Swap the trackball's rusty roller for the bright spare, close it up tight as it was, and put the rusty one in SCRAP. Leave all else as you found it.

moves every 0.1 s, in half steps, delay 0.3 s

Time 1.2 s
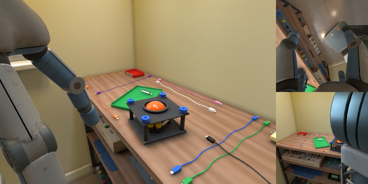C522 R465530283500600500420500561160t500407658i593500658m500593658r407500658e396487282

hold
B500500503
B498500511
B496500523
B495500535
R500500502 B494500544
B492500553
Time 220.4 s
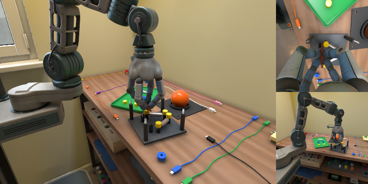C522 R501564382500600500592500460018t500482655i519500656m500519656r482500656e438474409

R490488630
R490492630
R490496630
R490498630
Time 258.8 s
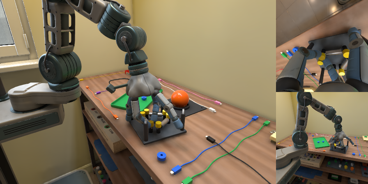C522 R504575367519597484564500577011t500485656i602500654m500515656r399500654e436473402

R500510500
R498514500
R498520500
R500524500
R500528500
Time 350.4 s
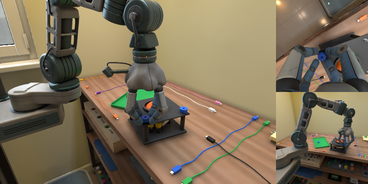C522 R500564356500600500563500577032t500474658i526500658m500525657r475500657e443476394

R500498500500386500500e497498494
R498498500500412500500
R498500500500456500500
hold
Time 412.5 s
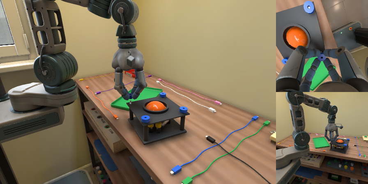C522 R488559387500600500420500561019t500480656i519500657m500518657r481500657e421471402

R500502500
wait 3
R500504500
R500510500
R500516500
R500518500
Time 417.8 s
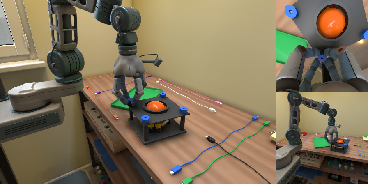C522 R488564387500600500425500433025t500478656i522500657m500522657r479500657e430473421

R500500500500394500500
R500498500500394502500t500499501i502500500m500502500
R500498500500392502500t500499500
R500500500500392500500i501500500m500501500
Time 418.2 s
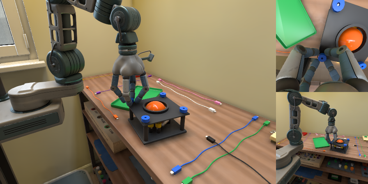C522 R488564387500600500494500400028t500476657i523500657m500523657r476500657e429472420

R500500500502394500500
R500500500500394500500
R500500498500394500500
R500500500500394500500
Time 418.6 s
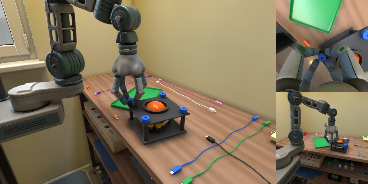C522 R488564387500600500566500425031t500475657i525500657m500525657r475500657e428472418

R500500500500394500500
R500500500500392500500
R500498500500392500500
R500498500500394500500
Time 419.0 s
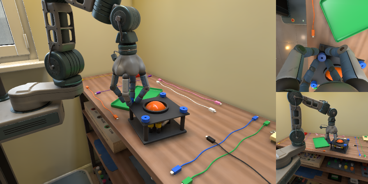C522 R488564387500600500600500493031t500475657i525500658m500525657r475500657e427471415

R500500500500394500500
R500500500500394500500
R500500500500394500500
R500500500500394500500
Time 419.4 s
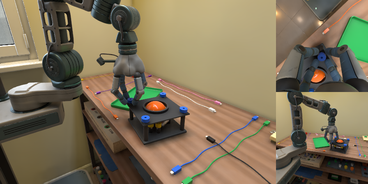C522 R488564387500600500576500566031t500475657i525500658m500525657r475500657e426471412

R500500500500392500500
R500498500500392500500
R500498500500400500500
R500500500500438500500
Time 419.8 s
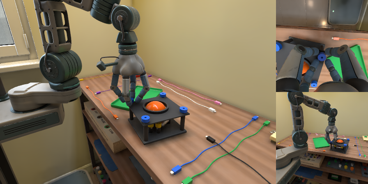C522 R488564387500600500508500600032t500475657i525500658m500525657r475500657e424471408

R500500500500478500500
hold
hold
Rt500504500i495500500m500496500r504500500
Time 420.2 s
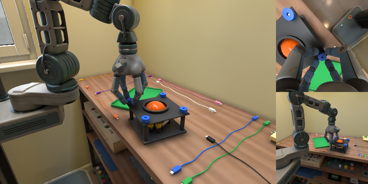C522 R488563387500600500445500583032t500475657i525500658m500525657r475500657e423471404

hold
Rt500504500i495500500m500496500r504500500
R500500500500508500500t500504500i495500500m500496500r504500500
R500500500500546500500t500504500i500500499m500496500r504500500
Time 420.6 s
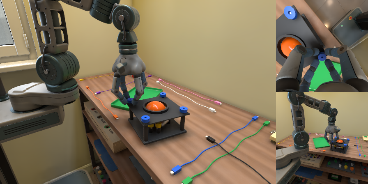C522 R488563387500600500444500583030t500476657i524500658m500525657r476500657e423471404

R500500500500588500500t500500501i500500499m500496500r504500500
R500500500500610500500t500502499i495500498m500497499r503500499
R498500500500614500500t500507496i487500495m500491495r509500495
R498502500500614500500t500512494i481500492m500484492r515500492
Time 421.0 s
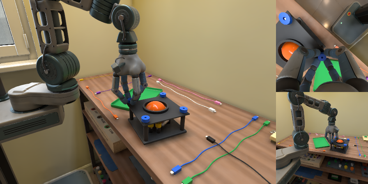C522 R488563387500600500455500590021t500480658i521500658m500520658r480500657e423471405

R500500500500614500500t500512494i481500491m500483491r517500491
R500500502500614500500
R500500502500614500500
R500500502500612502500
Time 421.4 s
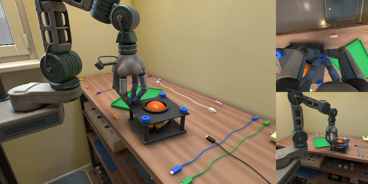C522 R488564387500600500544500590018t500481657i519500657m500518657r482500657e425471409

R500500502500612502500
R500500502500614500500
R500500502500614500500
R500500502500614500500
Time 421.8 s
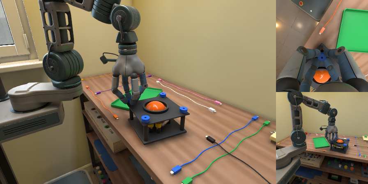C522 R488564387500600500596500528018t500481657i518500657m500518657r482500657e426471413

R500500502500612500500
R500500502500612500500
R500500502500614500500
R500500502500614500500
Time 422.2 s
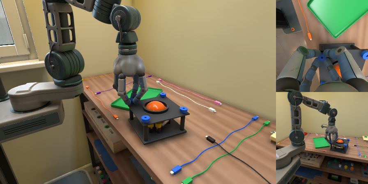C522 R488564387500600500585500448018t500481657i518500657m500518657r482500657e428472416

R500500502500614500500
R500500502500614500500
R500500502500614500500
R500500502500612500500
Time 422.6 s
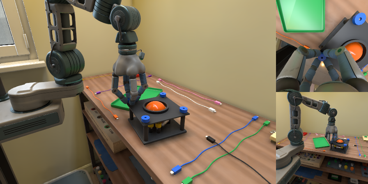C522 R488564387500600500519500402018t500482657i518500657m500518657r482500657e429472419

R500500502500612500500
R502500502500614500500
R502500502500614500500
R500500502500614500500
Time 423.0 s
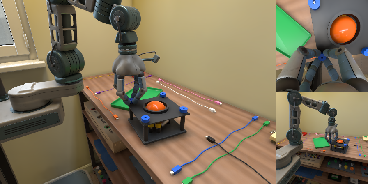C522 R488564387500600500441500419018t500482657i519500657m500518657r482500657e430472421

R500500502500606500500
R500500500500566500500
R500500500500526500500
hold
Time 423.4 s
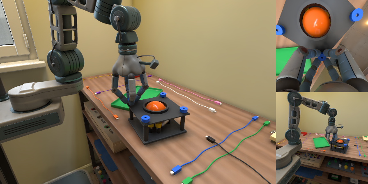C522 R488564387500600500401500489018t500482657i519500657m500518657r482500657e430473422

hold
R500500500500498500500t500508496i487499493m500487493r513499493
R500500500500490500500t500503499i495500498m500496498r504500498
R500500500500452500500t500499500i501500500m500501500r499500500
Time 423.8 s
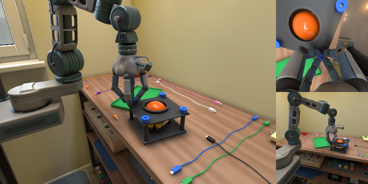C522 R488564387500600500401500510018t500482657i519500657m500518657r482500657e430473422

R500500500500412500500t500497500i503500500m500503500r497500500
R502500500500392500500t500495500i505500500m500505500r495500500
R502500500500386500500
R500500500500386500500t500498500
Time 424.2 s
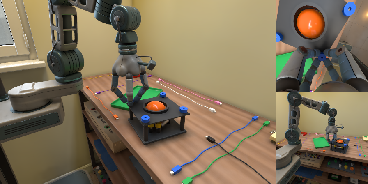C522 R488564387500600500401500487021t500480657i520500658m500520657r480500657e430473422

R500500500500386500500t500499500i502500500r498500500
R500500500500386500500m500501500
R500500500500386500500t500499500m500501500
R500500500500386500500r499500500
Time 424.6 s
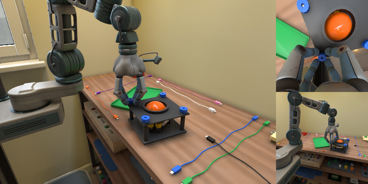C522 R488564387500600500442500418029t500476657i524500658m500524657r476500657e430472421

R500500500500386500500
R500500500500388502500
R500500500500388502500
R500500500502386500500
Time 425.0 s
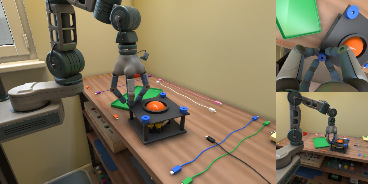C522 R488564387500600499522499402031t500475657i525500658m500525657r475500657e429472419

R498498500502386500500
R500498500500386500500
R500500500500386500500
R500500500500386500500
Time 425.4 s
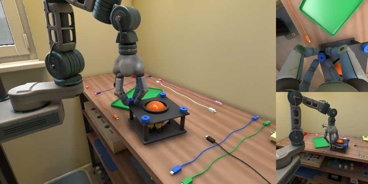C522 R488564387500600500587500450031t500475657i526500658m500525657r475500657e428472417

R500500500500388500500
R500500500500388500500
R500500500500386500500
R500500500500386500500
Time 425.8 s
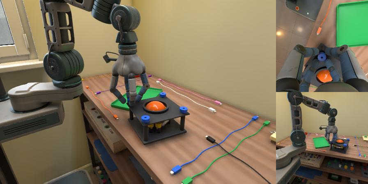C522 R488564387500600500595500531031t500475657i526500658m500525657r475500657e427471414

R500500500500386500500
R500500500500386500500
R500500500500388500500
R500500500500388500500e495500485
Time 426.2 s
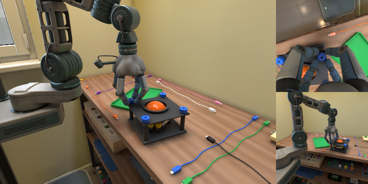C522 R488564387500600500541500591031t500475657i526500658m500525657r475500657e425471410

R500500500500394500500
R500500500500432500500
hold
hold
